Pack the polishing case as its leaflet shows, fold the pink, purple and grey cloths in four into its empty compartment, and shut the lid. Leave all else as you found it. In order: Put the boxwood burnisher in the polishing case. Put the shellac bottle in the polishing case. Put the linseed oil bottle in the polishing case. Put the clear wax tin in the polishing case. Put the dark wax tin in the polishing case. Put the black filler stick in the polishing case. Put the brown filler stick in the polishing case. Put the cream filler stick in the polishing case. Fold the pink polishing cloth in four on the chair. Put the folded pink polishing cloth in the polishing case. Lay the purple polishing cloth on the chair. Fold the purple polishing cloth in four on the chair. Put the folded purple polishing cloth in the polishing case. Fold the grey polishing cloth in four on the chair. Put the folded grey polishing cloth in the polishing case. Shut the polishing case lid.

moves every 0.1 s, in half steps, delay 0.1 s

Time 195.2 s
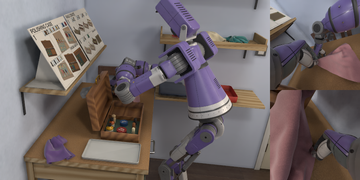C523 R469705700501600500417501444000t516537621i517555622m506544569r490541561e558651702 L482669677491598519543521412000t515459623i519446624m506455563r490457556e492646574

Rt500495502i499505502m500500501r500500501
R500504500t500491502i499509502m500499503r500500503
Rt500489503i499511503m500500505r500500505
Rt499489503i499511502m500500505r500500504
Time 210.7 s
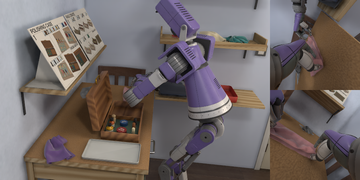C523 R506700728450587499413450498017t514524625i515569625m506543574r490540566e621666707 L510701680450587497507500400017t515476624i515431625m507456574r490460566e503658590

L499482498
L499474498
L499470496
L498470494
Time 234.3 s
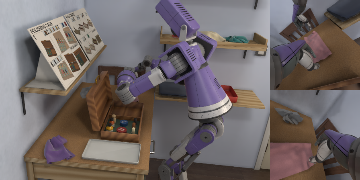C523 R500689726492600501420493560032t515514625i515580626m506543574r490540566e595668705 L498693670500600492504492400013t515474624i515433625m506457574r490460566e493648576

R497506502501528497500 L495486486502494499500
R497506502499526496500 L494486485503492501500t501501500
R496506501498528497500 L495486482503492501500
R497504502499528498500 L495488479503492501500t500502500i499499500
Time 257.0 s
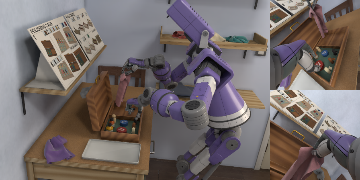C523 R488636625436577506424436508000t515540623i516555624m507545563r490543556e566664671 L504673561488598513567518428024t515481624i515426625m506457574r490460566e562620472

R492524500499500488500
R488532501500500484500
R485538499498500482500
R485540499498500482500
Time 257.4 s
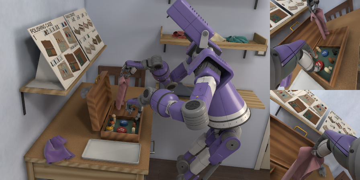C523 R486642625445583506417445509000t515540623i516554624m507545563r490543556e565664670 L504673561488598513567518428024t515481624i515426625m506457574r490460566e562620472

R487540499498500482500
R494536499498500484500
R500534500499500486500
R506530501499500486500
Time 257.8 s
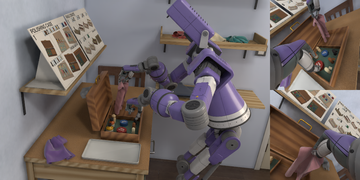C523 R485651625456589504411455509000t515540623i516554624m507545563r490543556e566665668 L504673561488598513567518428024t515481624i515426625m506457574r490460566e562620472

R512528499499500488500
R514528499499500488500e505502505
R520530497499500488500
R526528498499500488500
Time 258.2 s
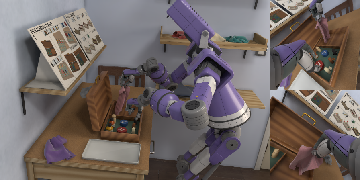C523 R488658625464593503407464510000t515540623i516554624m507545563r490543556e567666669 L504673561488598513567518428024t515481624i515426625m506457574r490460566e562620472

R530530497499500488500
R530530497499500488500
R530528497499500488500
R530528497499500488500
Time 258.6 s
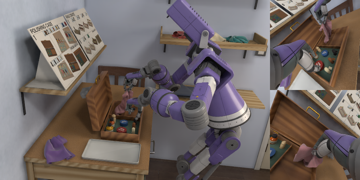C523 R495664624473596503404472510000t515540623i516554624m507545563r490543556e571668669 L504673561488598513567518428024t515481624i515426625m506457574r490460566e562620472

R532528497499500488500
R533530498499500486500
R531528499499500488500
R530528497500500490500
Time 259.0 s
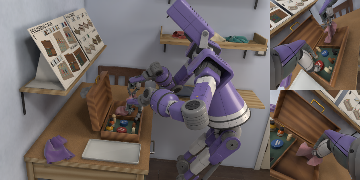C523 R503671624482598502402482510000t515540623i516554624m507545563r490543556e575670669 L504673561488598513567518428024t515481624i515426625m506457574r490460566e562620472

R530528497500500490500
R530530497499500488500
R530530497499500488500
R526526498500500490500
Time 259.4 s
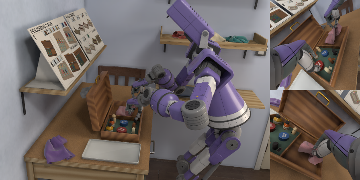C523 R509677623490599501401490510000t515540623i516554624m507545563r490543556e580672668 L504673561488598513567518428024t515481624i515426625m506457574r490460566e562620472

R520518499
R514512499499500496500
hold
R502502500
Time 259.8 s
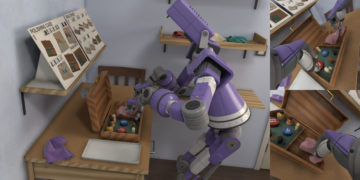C523 R513680622493600500401493511000t515540623i516554624m507545563r490543556e583673669 L504673561488598513567518428024t515481624i515426625m506457574r490460566e562620472

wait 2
R494494499
R486488501501498504500e485492506
R474480502501500506500
R466472504500500508500
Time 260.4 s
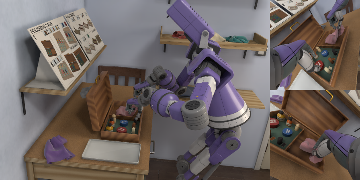C523 R511678623491600501401491510000t515540623i516554624m507545563r490543556e580672669 L504673561488598513567518428024t515481624i515426625m506457574r490460566e562620472

R460466503500500510500
R458466504501500512500
R458464504501500512500
R460464503500500510500
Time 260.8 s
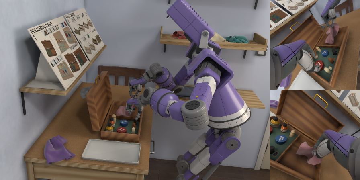C523 R502671624484599501402484510000t515540623i516554624m507545563r490543556e573669668 L504673561488598513567518428024t515481624i515426625m506457574r490460566e562620472

R462464503501500512500
R466468502501500512500
R476476502502500508500
R484484502501500506500
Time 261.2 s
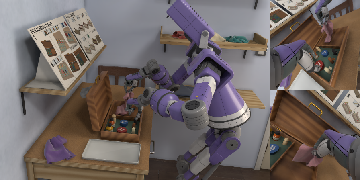C523 R493664624476597502403476510000t515540623i516554624m507545563r490543556e568667667 L504673561488598513567518428024t515481624i515426625m506457574r490460566e562620472

R492492502
hold
hold
hold
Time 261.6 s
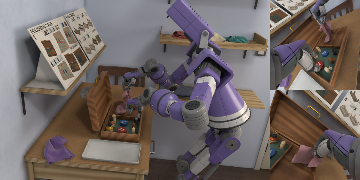C523 R492662625474597503404474510000t515540623i516554624m507545563r490543556e567667667 L504673561488598513567518428024t515481624i515426625m506457574r490460566e562620472

R500500500
R498488500e504496491 L500490500e504496501
R498468500500500502500e512486474 L498470500500500502500e509488502
R500452498e518472465 L496452501501500504500e511476504
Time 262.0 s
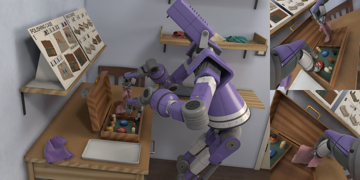C523 R492660625474596503404474510000t515540623i516554624m507545563r490543556e568665665 L504671561488598513567518428024t515481624i515426625m506457574r490460566e563619472

R500444500500500502500e518464463 L498444500e514472505
R500442500e518460465 L500444500e514472505
R502454500e519460469 L502454500e512474507
R500462500e524460472 L500460500e514476509
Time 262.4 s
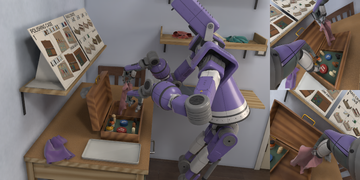C523 R491647625473596503404472509000t515540623i516554624m507545563r490543556e572656657 L504658561486598513567519428024t515481624i515426625m506457574r490460566e566613474

R500480500500502498500e533464476 L502478500500500498500e515486513
R502500500499500496500e533478476 L502498500499500496500e513498513
R502510500e523496482 L502508500e506506509
hold
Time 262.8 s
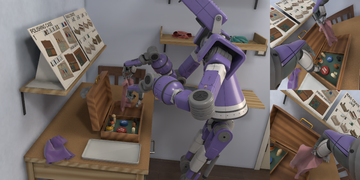C523 R492644625474597502404474510000t515540623i516554624m507545563r490543556e578651652 L504655561488598513567518428024t515481624i515426625m506457574r490460566e569612476

hold
hold
hold
hold
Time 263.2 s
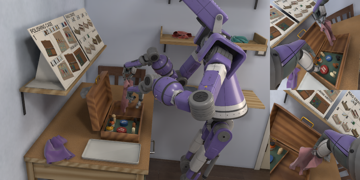C523 R492645625474597503404474510000t515540623i516554624m507545563r490543556e578652652 L504655561488598513567518428024t515481624i515426625m506457574r490460566e568612476

hold
hold
hold
R500500500
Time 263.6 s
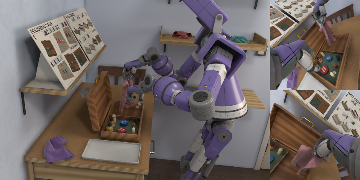C523 R492645625474597503404474510000t515540623i516554624m507545563r490543556e578652652 L504655561488598513567518428024t515481624i515426625m506457574r490460566e568612476

hold
hold
hold
hold
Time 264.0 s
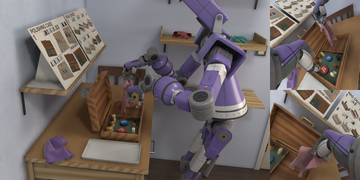C523 R492645625474597503404474510000t515540623i516554624m507545563r490543556e578652652 L504655561488598513567518428024t515481624i515426625m506457574r490460566e568612476

hold
hold
hold
hold
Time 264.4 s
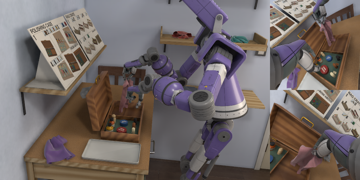C523 R492645625474597503404474510000t515540623i516554624m507545563r490543556e578652652 L504655561488598513567518428024t515481624i515426625m506457574r490460566e568612476

hold
hold
hold
hold
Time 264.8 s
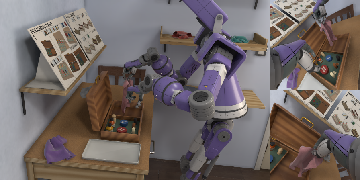C523 R492645625474597503404474510000t515540623i516554624m507545563r490543556e578652652 L504655561488598513567518428024t515481624i515426625m506457574r490460566e568612476

hold
hold
hold
hold
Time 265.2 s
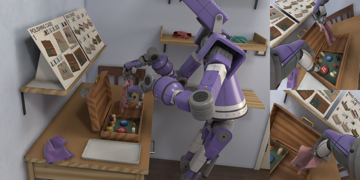C523 R492645625474597503404474510000t515540623i516554624m507545563r490543556e578652652 L504655561488598513567518428024t515481624i515426625m506457574r490460566e568612476

hold
hold
hold
hold
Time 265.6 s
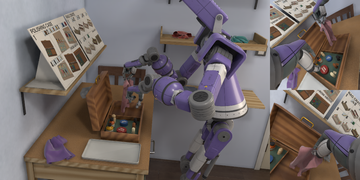C523 R492645625474597503404474510000t515540623i516554624m507545563r490543556e578652652 L504655561488598513567518428024t515481624i515426625m506457574r490460566e568612476

hold
hold
hold
hold
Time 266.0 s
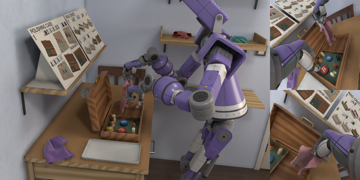C523 R492645625474597503404474510000t515540623i516554624m507545563r490543556e578652652 L504655561488598513567518428024t515481624i515426625m506457574r490460566e568612476

hold
hold
hold
hold
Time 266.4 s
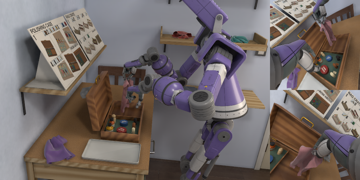C523 R492645625474597503404474510000t515540623i516554624m507545563r490543556e578652652 L504655561488598513567518428024t515481624i515426625m506457574r490460566e568612476

hold
hold
hold
hold
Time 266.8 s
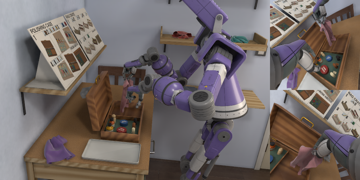C523 R492645625474597503404474510000t515540623i516554624m507545563r490543556e578652652 L504655561488598513567518428024t515481624i515426625m506457574r490460566e568612476

hold
hold
R506500499e501500506
R514502499e504498516
R526504498e510500524
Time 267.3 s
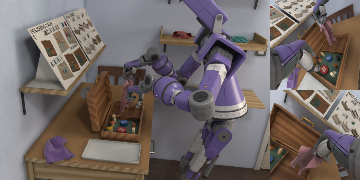C523 R493645624474597503404474510000t515540623i516554624m507545563r490543556e578652653 L504655561488598513567518428024t515481624i515426625m506457574r490460566e568612476

R536504496e517504521
R542504494e523508511
R542504494
R540508495
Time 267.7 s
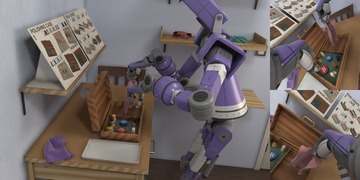C523 R501646623474596503404474510000t515540623i516554624m507545563r490543556e583653656 L504655561488598513567518428024t515481624i515426625m506457574r490460566e568612476

R536512496
R524516498
R510520500
R502524500
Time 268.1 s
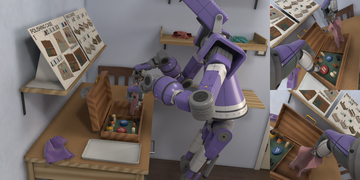C523 R507648623474597503404474510000t515540623i516554624m507545563r490543556e589656657 L504655561488598513567518428024t515481624i515426625m506457574r490460566e568612476

R498526499
R496526499
R494526501500502500500
R486526501
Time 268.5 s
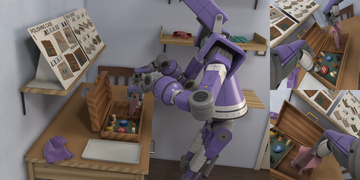C523 R506654622474597503404474510000t515540623i516554624m507545563r490543556e592656657 L504655561488598513567518428024t515481624i515426625m506457574r490460566e568612476

R478528501500500502500
R472528503501500504500
R468528503501500504500
R466526504499500504500
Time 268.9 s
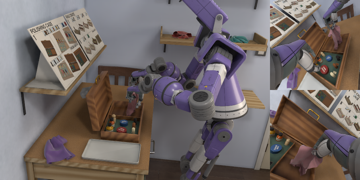C523 R501660623473596503404473510000t515540623i516554624m507545563r490543556e592657657 L504655561488598513567518428024t515481624i515426625m506457574r490460566e568612476

R466526504499500504500
R466526502
R466526502501500504500
R466526504e488496503
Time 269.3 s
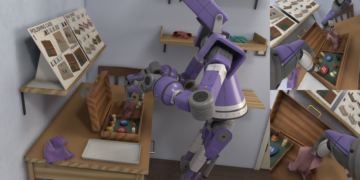C523 R493666624471596503405471510000t515540623i516555624m507545563r490543556e590656656 L504655561488598513567518428024t515481624i515426625m506457574r490460566e568612476

R466528504499500504500
R466528504
R466526502501500504500
R466526502
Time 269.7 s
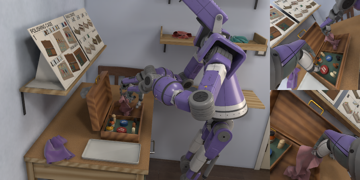C523 R486672625469595503406468510000t515540623i516555624m507545563r490543556e587655656 L504655561488598513567518428024t515481624i515426625m506457574r490460566e568612476

R466528502500500502500
R468526504499500502500
R470524503499500504500
R478518503e486492503
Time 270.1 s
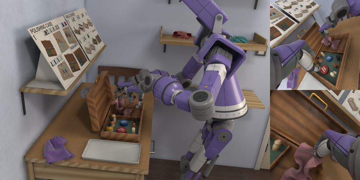C523 R478678625467594503406467510000t515540623i516555624m507545563r490543556e584654654 L504655561488598513567518428024t515481624i515426625m506457574r490460566e568612476

R486510501e488492509
Re494494508
hold
R500498500
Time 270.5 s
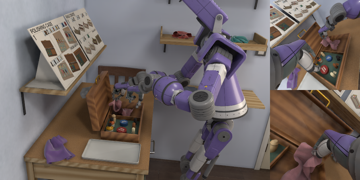C523 R476680626466594503407466510000t515540623i516555624m507545563r490543556e582653655 L504655561488598513567518428024t515481624i515426625m506457574r490460566e568612476

hold
hold
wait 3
R500492500
R500482500
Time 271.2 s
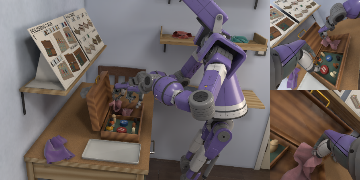C523 R476679626466594503407466510000t515540623i516555624m507545563r490543556e582653655 L504655561488598513567518428024t515481624i515426625m506457574r490460566e568612476

R500468500500500502500
R500456500
R500446500500500502500
R500444500501500504500
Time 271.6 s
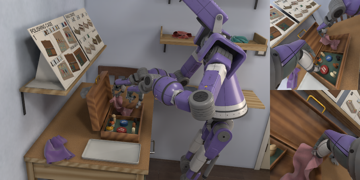C523 R476670626465593504407464510000t515540623i516555624m507545563r490543556e581652656 L504655561488598513567518428024t515481624i515426625m506457574r490460566e568612476

R500446500
R502446500500500502500
R504448499500500502500
R506454499501500504500
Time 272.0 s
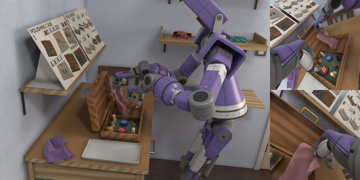C523 R476659626462593504408462510000t515540623i516555624m507545563r490543556e578651657 L504655561488598513567518428024t515481624i515426625m506457574r490460566e568612476

R506456501499500504500
R506456501499500504500
R506458499501500504500e488492509
R506460499501500504500
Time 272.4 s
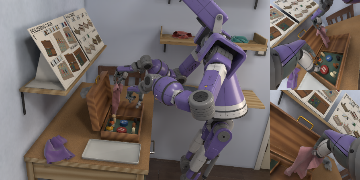C523 R477649625459591504409459510000t515540623i516555624m507545563r490543556e576649658 L504655561488598513567518428024t515481624i515426625m506457574r490460566e568612476

R506472501
R504482499500500502500
R502492500
hold
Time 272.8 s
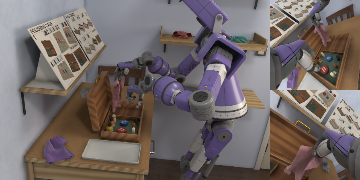C523 R478645625458591504410458510000t515540623i516555624m507545563r490543556e575649658 L504655561488598513567518428024t515481624i515426625m506457574r490460566e568612476

hold
hold
hold
hold
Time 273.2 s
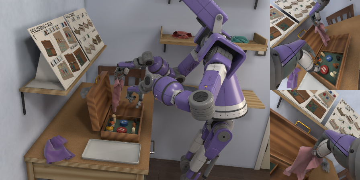C523 R478645625458591504410458510000t515540623i516555624m507545563r490543556e575649658 L504655561488598513567518428024t515481624i515426625m506457574r490460566e568612476

hold
hold
hold
hold
